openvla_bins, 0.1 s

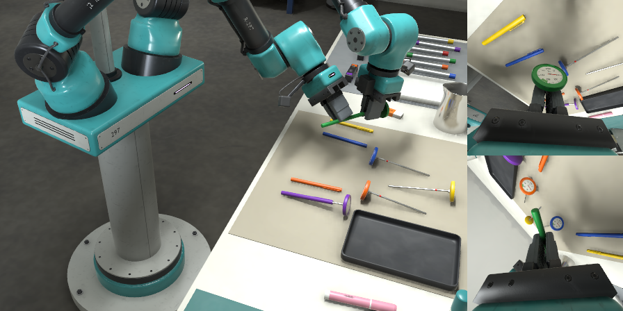R 244 -93 1184, 53 85 1, -32 20 93, 8. L 317 -100 1211, -11 83 54, 45 53 -72, 8. Camera 750, 1 -80 -59

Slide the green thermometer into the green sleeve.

128 128 128 128 128 128 0 128 128 128 128 128 128 48
